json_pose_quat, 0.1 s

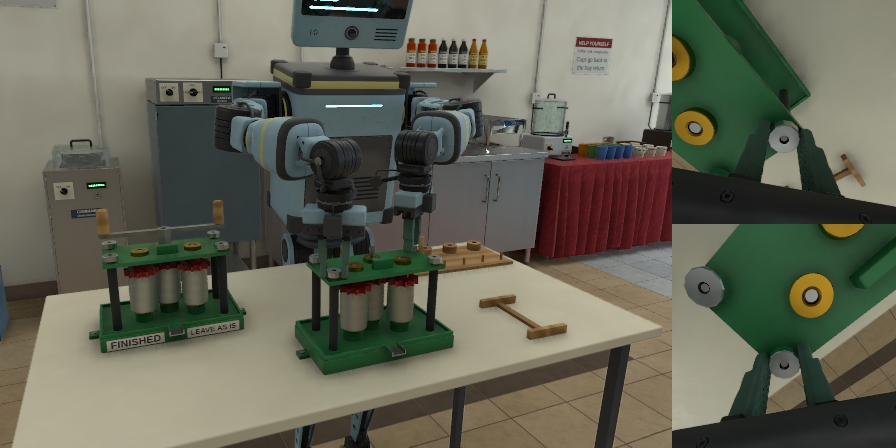R 608 -271 191, 0 0 -100, 49 87 0, 28. L 520 -52 191, 0 1 -100, -63 78 1, 28. Base. Camera 1469 -644 540, -88 38 -27, 40 92 1
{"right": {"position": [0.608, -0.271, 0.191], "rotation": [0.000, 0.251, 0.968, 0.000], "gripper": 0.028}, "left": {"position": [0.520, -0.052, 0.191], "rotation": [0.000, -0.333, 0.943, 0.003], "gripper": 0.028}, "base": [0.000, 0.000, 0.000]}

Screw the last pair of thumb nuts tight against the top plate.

{"right": {"position": [0.609, -0.273, 0.191], "rotation": [0.000, 0.458, 0.889, 0.000], "gripper": 0.000}, "left": {"position": [0.519, -0.051, 0.191], "rotation": [-0.003, -0.142, 0.990, 0.005], "gripper": 0.000}}
